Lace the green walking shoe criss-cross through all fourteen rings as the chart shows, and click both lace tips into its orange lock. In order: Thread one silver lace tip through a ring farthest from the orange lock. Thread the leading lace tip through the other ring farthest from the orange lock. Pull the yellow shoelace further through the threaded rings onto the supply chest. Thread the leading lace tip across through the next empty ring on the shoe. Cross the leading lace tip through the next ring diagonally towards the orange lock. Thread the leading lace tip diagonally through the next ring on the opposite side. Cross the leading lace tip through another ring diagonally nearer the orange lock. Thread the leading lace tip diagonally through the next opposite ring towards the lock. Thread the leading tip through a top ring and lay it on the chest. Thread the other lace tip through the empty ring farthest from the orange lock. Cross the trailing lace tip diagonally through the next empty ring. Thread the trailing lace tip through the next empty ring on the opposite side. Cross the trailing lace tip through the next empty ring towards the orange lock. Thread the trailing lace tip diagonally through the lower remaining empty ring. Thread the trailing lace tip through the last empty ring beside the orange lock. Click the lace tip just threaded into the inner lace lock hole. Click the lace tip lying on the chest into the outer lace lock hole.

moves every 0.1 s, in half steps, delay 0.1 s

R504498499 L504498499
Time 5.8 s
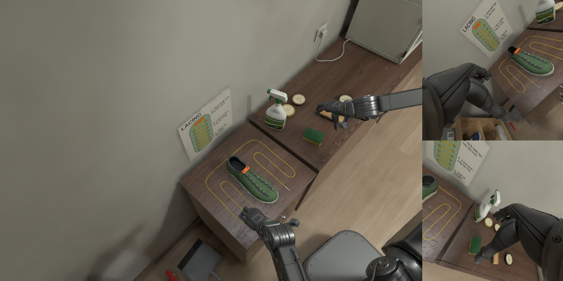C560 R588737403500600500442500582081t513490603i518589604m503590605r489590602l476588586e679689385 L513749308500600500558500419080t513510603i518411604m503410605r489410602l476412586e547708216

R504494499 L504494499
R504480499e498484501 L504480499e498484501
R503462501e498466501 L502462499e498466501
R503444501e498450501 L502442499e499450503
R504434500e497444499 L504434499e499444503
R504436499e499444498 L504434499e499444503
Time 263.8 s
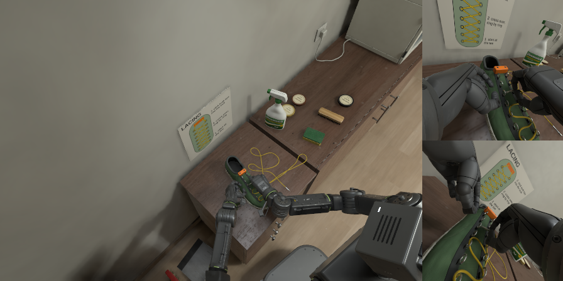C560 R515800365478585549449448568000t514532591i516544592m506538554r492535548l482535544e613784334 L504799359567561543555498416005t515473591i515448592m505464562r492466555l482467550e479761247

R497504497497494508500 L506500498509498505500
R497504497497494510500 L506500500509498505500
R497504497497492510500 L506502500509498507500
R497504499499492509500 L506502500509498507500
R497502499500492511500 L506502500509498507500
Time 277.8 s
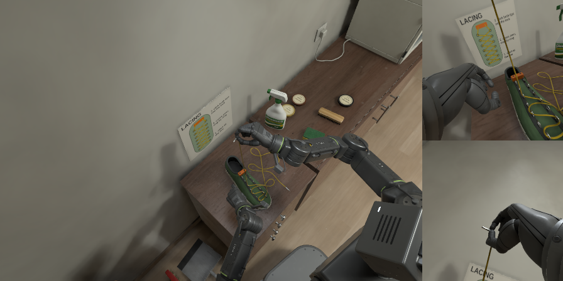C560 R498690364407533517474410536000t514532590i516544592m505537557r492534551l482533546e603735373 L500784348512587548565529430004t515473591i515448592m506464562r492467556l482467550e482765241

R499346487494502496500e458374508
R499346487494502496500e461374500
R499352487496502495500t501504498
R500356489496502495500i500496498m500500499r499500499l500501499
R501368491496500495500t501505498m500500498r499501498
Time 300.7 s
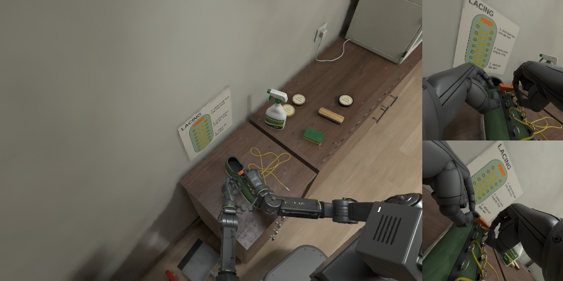C560 R509794373484577562459437566000t514532590i517543592m506537557r492535551l482534546e602785324 L498796366557540572565530431005t515473591i515448591m505463562r492467555l482467550e488772246

hold
R504498500 L504498499
L504498500
R504500500
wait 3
R502500499499502503500 L504498499
R502500499498502507500 L504500499501500502500
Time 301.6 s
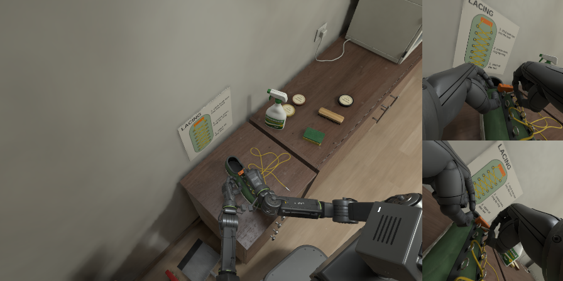C560 R510794373484577562459437566000t514532590i517543592m506537557r492535551l482534546e602785324 L499796366557540572565531431005t515473591i515448591m505463562r492467555l482467550e489772246

R502500499499504509500 L504500499503500501500
R502502499499504509500 L504500499503498503500
R499502498501500508500 L504500499505498502500
R495502498 L504500500505498502500
R495502498501494504500 L504500500506498504500
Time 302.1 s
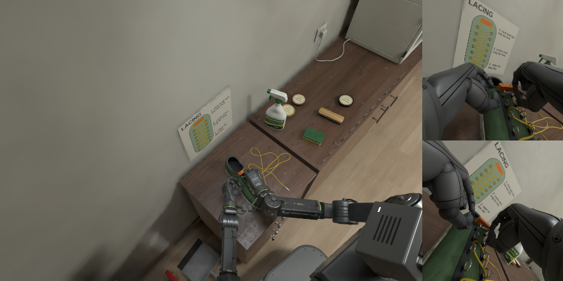C560 R509795373481576562463436567000t514532590i517543592m506537557r492535551l482534546e602785323 L499796366556539573565533432005t515473591i515448591m505463562r492467555l482467550e490773245

R496502500503492503500 L504500500506496504500
R497502499503490503500 L504500500508496503500
R497502499503488503500 L504500500508496503500
R497500499503488503500 L504502500508498503500
R497500499505488502500 L506502500506498504500
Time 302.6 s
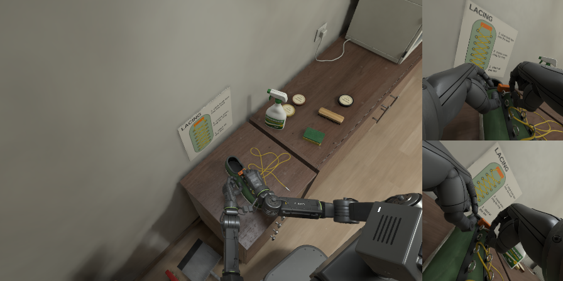C560 R508795373476574562460434563000t514532590i517543592m506537557r492535551l482534546e604785325 L499796366554537576566537435005t515473591i515448591m505463562r492467555l482467550e493776245

R497500499505490502500 L504500499506498504500
R497502499505490502500 L504500499508496503500
R497502499503490503500 L504500499508496503500
R497502499503488503500 L504502500508496503500
R497500499503488503500 L504500500
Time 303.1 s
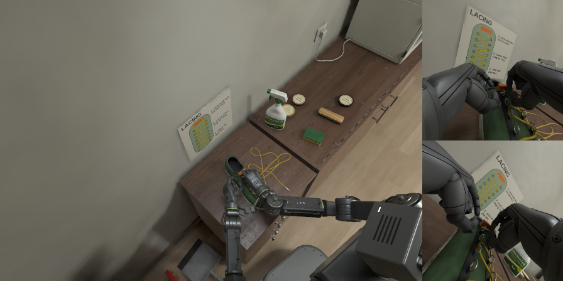C560 R507796372471572563457431559000t514532590i517543592m506537557r492535551l482534546e606785326 L499797366552535578566541438005t515473591i515448591m505463562r492467555l482467550e495777245

R499500498505488502500 L504502500506498504500
R497500497505490502500 L504502499505498502500
R497502497506490504500 L504500499505498502500
R497502497504490505500
R499502498503490503500 L504498500503498501500
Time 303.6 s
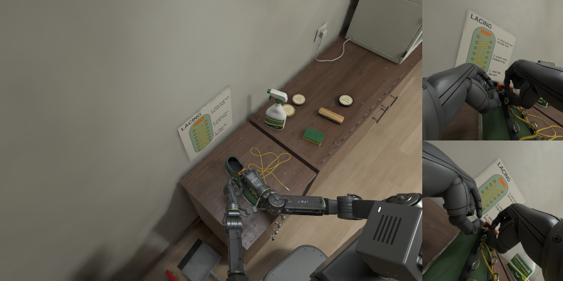C560 R505796372464569562454428553000t514532590i517543592m506537557r492535551l482534546e608785328 L500797366550532580567545441005t515473591i515448591m505463562r492467555l482467550e498779245

hold
hold
hold
hold
L505502507503504501500
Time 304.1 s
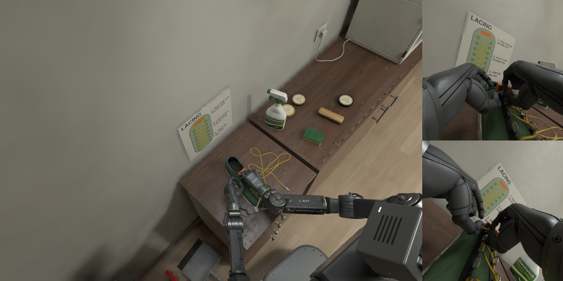C560 R505796372461568562453428550000t514532590i517543592m506537557r492535551l482534546e609785329 L500797366549532581567546442005t515473591i515448591m505463562r492467555l482467550e499779246

L508506516503506501500
L513508523
L516508524
L513504516500502500500
hold
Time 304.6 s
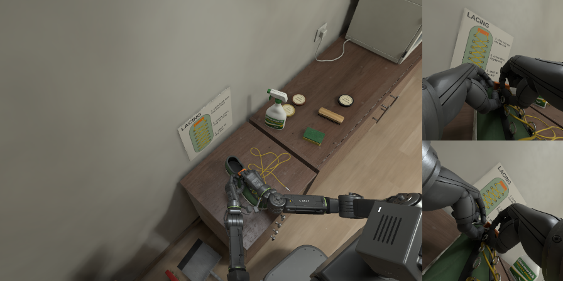C560 R505796372461568562453428550000t514532590i516543592m506537557r492535551l482534546e610785329 L502798370551531580565547440005t515473591i515448591m505463562r492467555l482467550e498779250

hold
Lt500498499i500502501
Lt500495499i500504501
Ri500496498
Rt501504498 Li500504501
Ri501495497m500500499r500500499l500500499 Lt500497500i500504501
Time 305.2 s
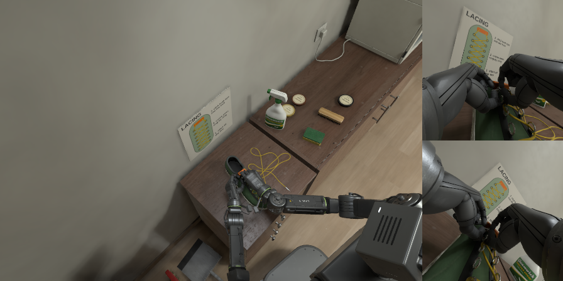C560 R505796372461568562453428550000t514532590i516543592m506537557r492535551l482534546e610785329 L502799370552531580565547440000t515469590i515451591m505463562r492467555l482467550e498779251

Rt501503499i501497498 Li500504500
Ri501496498 Lt500502500i500504500
Rt500504498i500496497 Lt500501500i500501500
Ri500495497 Lt500498498i500502498m500500499r500499499l501500499
Rt501505498r499501499l500501500 Lm500500497r500500497l501500498
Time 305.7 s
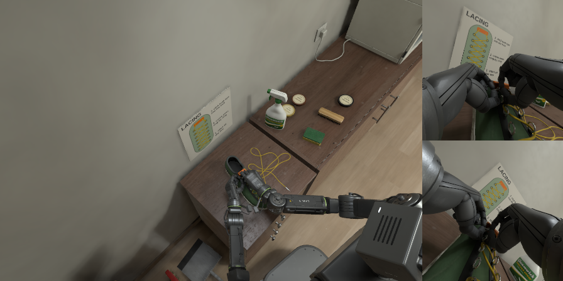C560 R505796372461568562453428550000t514532591i516543592m506537556r492535550l482534545e610785329 L502799371552531580565547440000t514469590i516455591m505463562r492467555l482467550e498779251

R500498500t501504498i501496497 Lt500497499i500501500
Rt501502499i501499498m500500501r500500501l500500501 Lm500500497l500500498
Rt501498499i500504499m500501503r500499504l501498502 Lm500500498r500499498
Rt500495500i499508500m500500504r500500504l500499502 Li500501500m500500498l500499499
Ri499508500m500500505r500500503
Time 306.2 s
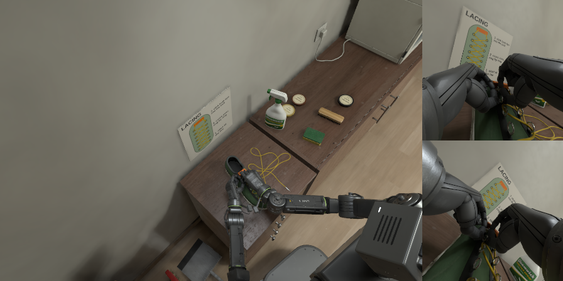C560 R505796372461568562453428550000t515532590i516544591m506537557r492535550l482534546e609785329 L502799371552531580565547440000t514468590i516456591m505463558r492466552l482467547e498779251

Rm500499504l500500501
Rr500500502l500500501
hold
R504498499501500502500l500500501
R510490492503500501500r500499501l501500501 L502498499498500505500
R514482486503500503500l501500501 L499498498494502513500
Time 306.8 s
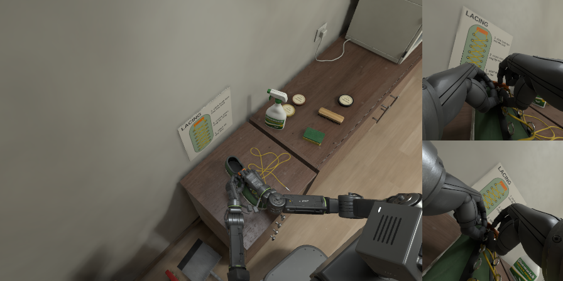C560 R505796372461568562453427550005t514527590i515552591m506536562r492535555l482533548e610785329 L502799371552531580565547440000t514468590i516456591m505463557r492465551l482466546e498779251

R516478485509500505500l500500501 L497496499490502523500
R515480490512500508500l500500501 L497494497486504529500
R515484494515500511500l500500501 L497494497483504534500i500502499
R513486495516500513500 L496494495484506536500t501498499
R511488496515500511500 L497494497482506537500
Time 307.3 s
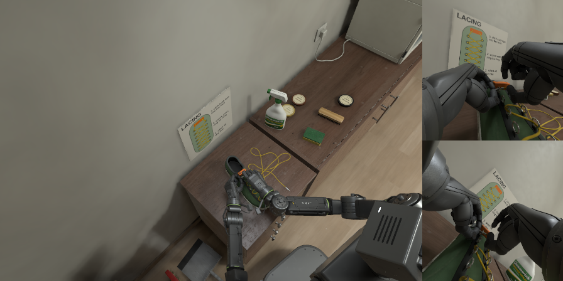C560 R507793370458562566456422545005t514527590i515552591m506536562r492534555l482533550e613786328 L501798370546545576555552435000t514468590i516456591m505463557r492465551l482466546e495776249

R511488496514500509500 L497492497482506535500
R507492497509500507500 L497490497482504535500
L497490499482504535500
L497490499480504536500
L497490499479504534500
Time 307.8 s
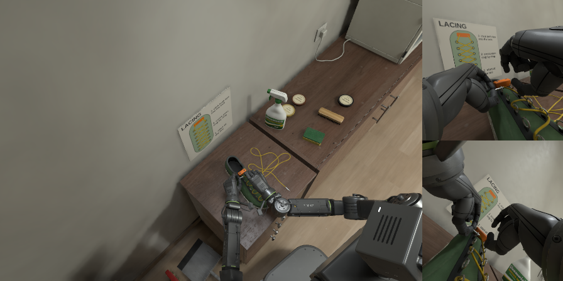C560 R509791370455555571461417539005t514527590i515552591m506536562r492534555l482533550e614786328 L500798370535565568539556427000t515468590i516456591m505463557r492465551l482466546e490772250

L493490498483504528500
L489492498487502522500
hold
hold
hold
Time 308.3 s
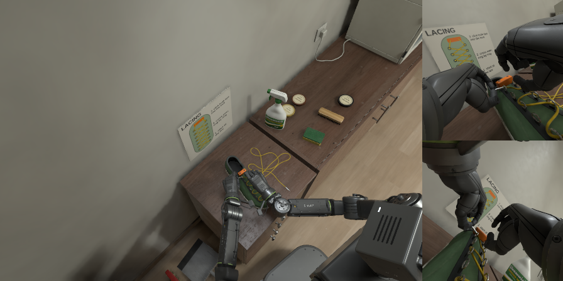C560 R509791370455554571461417539005t514527590i515552591m506536562r492534555l482533550e614786328 L498797369524576561528554421000t515468590i516456591m505463557r492465551l482466546e486769251

hold
R503482501 L496498500501500502500
R503466501499498503500 L491496499503500501500
R501466504492492507500 L487496499
R498478507485486512500e513494523 L485494500
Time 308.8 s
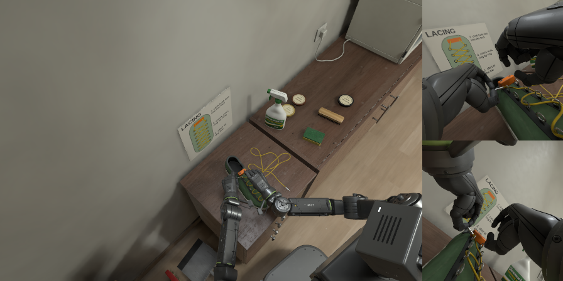C560 R509787370453555569461417539005t514527590i515552591m506536562r492534555l482533550e614786329 L496797369524576561528555421000t515468590i516456591m505463557r492465551l482466546e485768251

R497492510481482516500e517492526 L487492499500498500500
R495500510478480520500 L486488497497494499500
R496504512476478520500 L491488495491486499500
R495506510476478520500 L494486491485478500500
R496506512476478520500 L496486491480474499500
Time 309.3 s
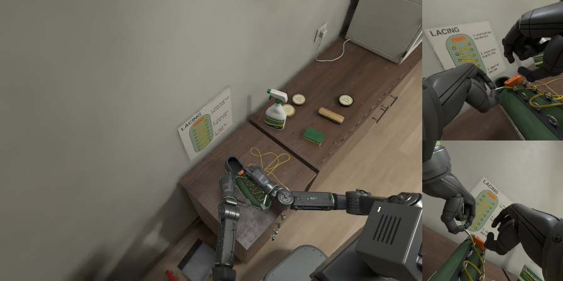C560 R507787372438557553466419547005t514527590i515552591m506536562r492534555l482533550e618785333 L493795369521578559533552421000t515468590i516456591m505463557r492465551l482466546e485768250

R496506512476478520500 L496486489480470497500
R496506512476478520500 L496484489478470498500
R496506512478480520500 L497486486480470497500
R495506510478480520500 L497486488482474498500
R495506510478480520500 L498490490485478500500r500500499
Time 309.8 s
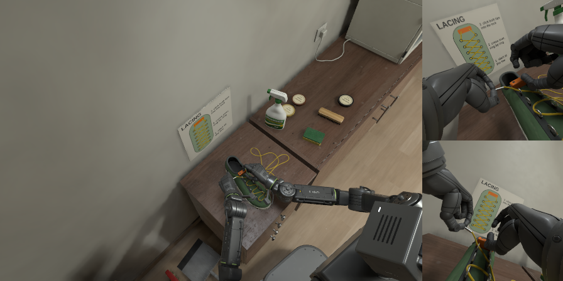C560 R505789374423554534469422555005t514527590i515552591m506536562r492534555l482533550e620784335 L492793366511585551549540423000t515468590i516456591m505463557r492465551l482466546e490772251

R495504509479482517500 L498492494t500498500l500500499
R497504508484484513500e500498504
R499502503490490508500
R501500502
hold
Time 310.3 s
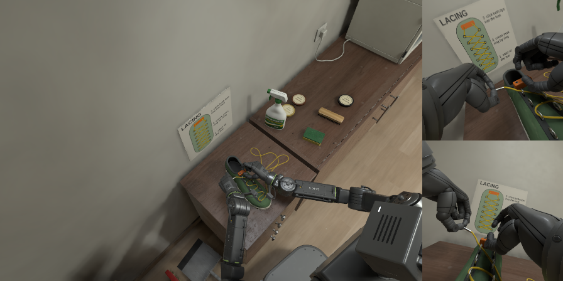C560 R504789375416550521470426560005t514527590i515552591m506536562r492534555l482533550e621784336 L491792366508588548554536424000t515468591i516456591m505463557r492466551l482466546e490772253

R502498499
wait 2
R490500485
R478502472498502501500
R464506463496502501500
R457510461e456506474
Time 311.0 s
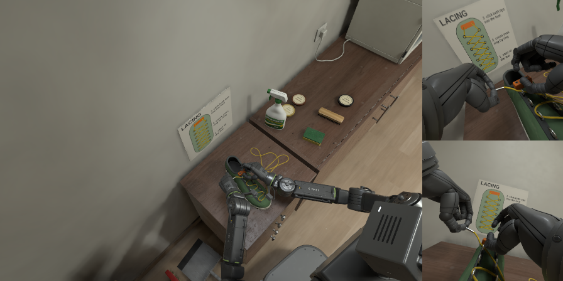C560 R502790372416550521471426560005t514527590i515552591m506536562r492534555l482533550e618784333 L491792366508588547554536424000t515467591i516456591m505463557r492466551l482466546e490772253

R459512473498502501500e456502481
R464512486
R479510495
hold
hold
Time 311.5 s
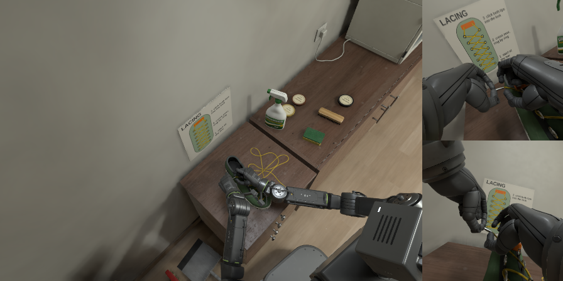C560 R495792369416550521472426562005t514527590i515552591m506536562r492534555l482533550e612785331 L491792366508588548554536424000t515467591i516456591m505463557r492466551l482466546e490772253

R502498499t501502500i500498500
Rt500505500i500495500
Rt500504500
Rt500503500i500495500
Rt500503500i500495500
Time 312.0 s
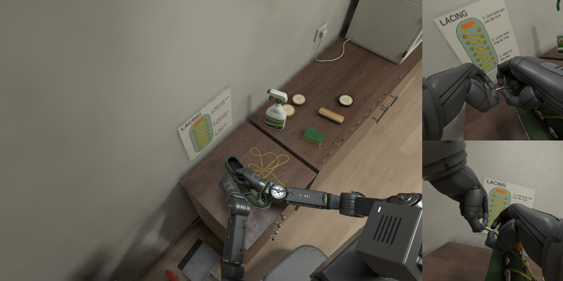C560 R494792369416550521472426562000t514531590i515548592m506536562r492534555l482533550e611785331 L491792366508588548554536424000t515467591i516456591m505463557r492466551l482466546e490772253

hold
Rt500503500i500496500
Rt500500499i500499499
Rt501503498i501497498m500500499r500500499l500500499
Rt501503497i501496497m500500497r500500497l501500498
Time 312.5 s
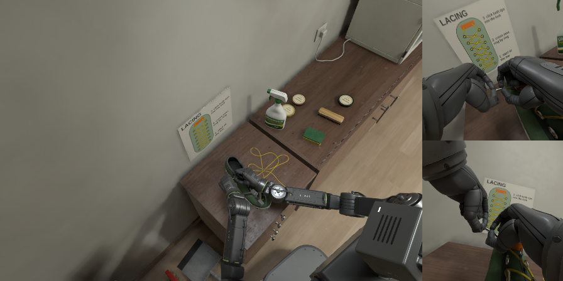C560 R494792369416550521472426562000t515532590i516544592m506536562r492534555l482533550e611785331 L491792366508588548554536424000t515467591i516456591m505463557r492466551l482466546e490772253

Rt501504498
Rt500504498m500500497l501500498 Lt500499500i500501500
Rm500500497r500500498l500500498 Lt500501500i500499500
Rr500500498 Lt500502500i500498500
Rm500500497r500500498l500500498 Lt500503500i500497500
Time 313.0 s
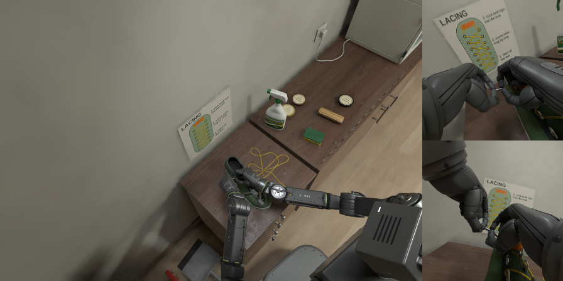C560 R494792369416550521472426562000t515532590i516544592m506536557r492534552l482533546e611785331 L491792366508588548554536424000t515468591i516455591m505463557r492466551l482466546e490772253

Lt500503500i499497500
Rr500501498l500501498 Lt500504500i499495500m500500502r500500502l500500501
Rm500501499 Li499495500m500501503l500501502
Lm500501503r500500503
Lm500500503l500501502
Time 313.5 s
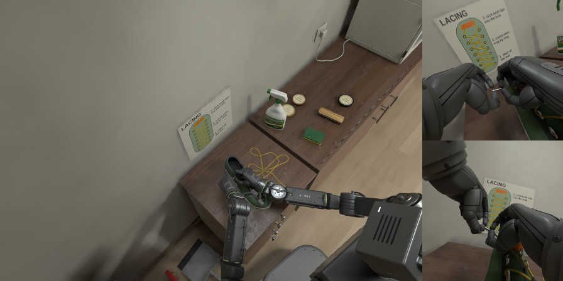C560 R494792369416550521472426562000t515532590i516544592m506537555r492534549l482534544e611785331 L491792366508588548554536424003t515473591i515449591m505464559r492466552l482467547e490772253

Rm500500499r500501499
Lr500500502l500500501
Ll500500502
Lm500500501
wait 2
L497486486499502498500
R502496499 L492474475499504496500e471478481
R504480500503500501500 L497466469494510491500
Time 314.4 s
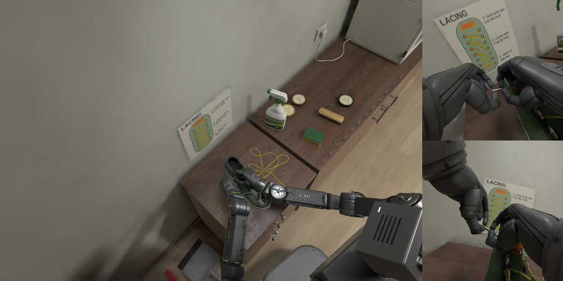C560 R494792369416550521472426562000t515532590i516544592m506537554r492535548l482534544e611785331 L491791365508588547554536424005t515473591i515448592m505464562r492466555l482467550e489771251

R505458502506498500500 L505464470493518488500
R509432507510498498500 L512464471492522484500
R510412509512498497500 L515464473492524484500
R511394511512498497500e511464573 L517468476492522484500
R507380508512498497500e506454581 L514472480492520486500
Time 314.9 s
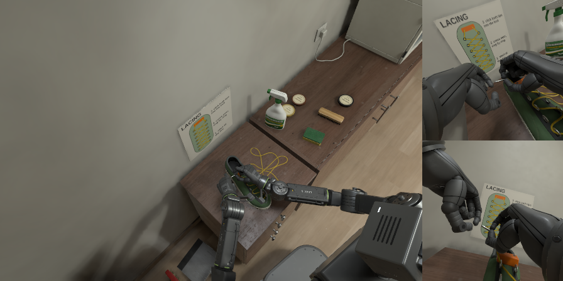C560 R495782370416550523471424558000t515532590i516544592m506537554r492535548l482534544e613782338 L492784359522588541547528416005t515473591i515448592m505464562r492466555l482467550e481763247

R503370507512498497500e496446583 L511480485
R500362506510500498500e486442579
R498358505510500498500e479438573 L505494496
R497356503511500500500e473434569
R498356505511502500500e469430564
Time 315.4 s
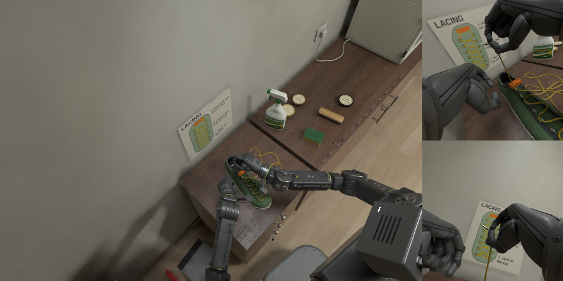C560 R495755372417549526469420552000t514532590i516544591m506537554r492535548l482534544e611770354 L494781357529588537542523412005t515473591i515448592m505464562r492466555l482467550e478761246

R500356504511502500500e465428559
R499356503509500501500e463424553
R499354503507500502500e463420549
R497354499507498502500
R499354496507498502500
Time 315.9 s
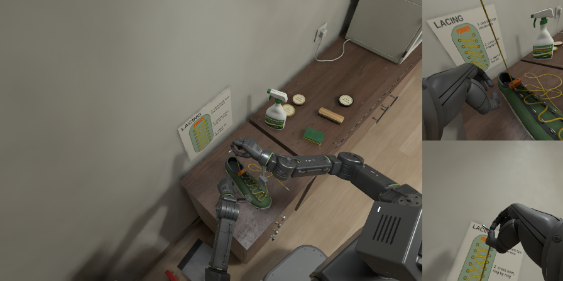C560 R494726373417547530470417547000t515532590i516544591m506537554r492535548l482534544e604755365 L494781357529588537542523412005t515473591i515448592m505464562r492466555l482467550e478760246

R500356494506496504500
R500354494506496504500e465412531
R501356491505494507500e465408526
R501356491505494507500
R500356489505494507500
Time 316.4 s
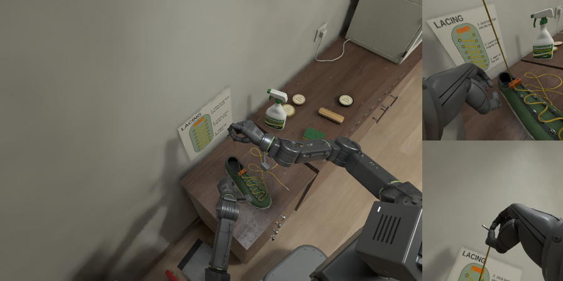C560 R493697372415544530471414542000t514532590i516544592m506537554r492535548l482534544e597737371 L494781357529588537542523412005t515473591i515448592m505464562r492466555l482467550e478761246

R500356489505492507500
R500362489e472404506
R501368491502494506500
R503380490502494506500
R503390490502494506500
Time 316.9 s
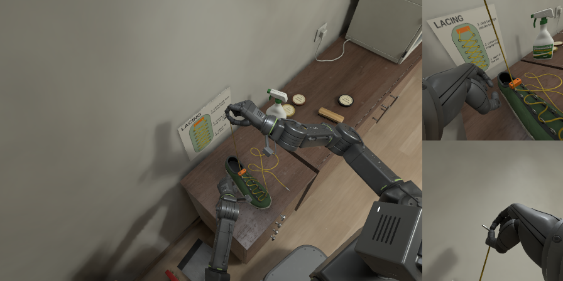C560 R492670371413540527472412539000t514532590i516544592m506537554r492535548l482534544e591719372 L494781357529588537542523412005t515473591i515448592m505464562r492466555l482467550e478761246

R503402492502496506500
R502410493502496506500
R502418493504496505500
R502422493504496505500e489444489
R502430493
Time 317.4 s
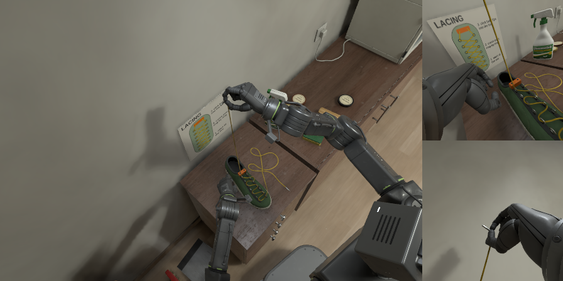C560 R492652370411538525473411537000t514532590i516544592m506537554r492535548l482534544e588709370 L494781357529588537542523412005t515473591i515448592m505464562r492466555l482467550e478761246

R502438495501498504500
R503458497
hold
R504492499
hold
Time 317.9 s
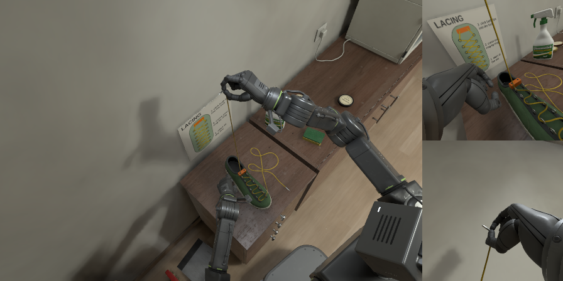C560 R492641369410536524474410536000t514532590i516544592m506537554r492535548l482534544e587701368 L494781357529588537542523412005t515473591i515448592m505464562r492466555l482467550e478761246

hold
hold
R504498499
R504498499
hold
R506498498
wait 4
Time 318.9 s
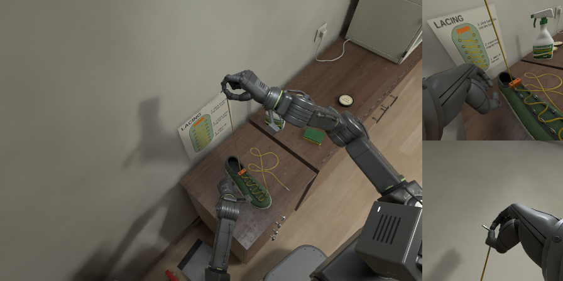C560 R492641369410536524474410536000t514532590i516544592m506537554r492535548l482534544e587701368 L494781357529588537542523412005t515473591i515448592m505464562r492466555l482467550e478761246

R497518499499496496500 L495496483
R490542497495494493500 L485490461
R480578497493488488500 L468482429
R469606497491484482500 L453474407499496503500
R463626497489480477500e508556510 L435462399497492508500
R460634496486480475500e507554508 L423450401495486515500
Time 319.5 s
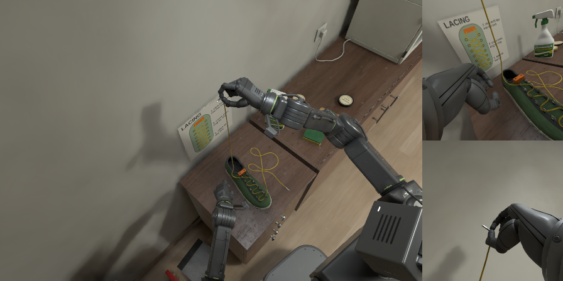C560 R488654368411543516465414537000t514532590i516544592m506537554r492535548l482534544e587709370 L488779346528589537543523413005t515473591i515448592m505464562r492466555l482467550e474755233

R461638498486480475500e507552506 L415440409493482520500
R463640497486478475500 L412438412491478521500
R463642497486478475500 L411438415491478521500
R461640498486478475500 L412438418493478520500
R461640498486478475500 L426446430494482517500
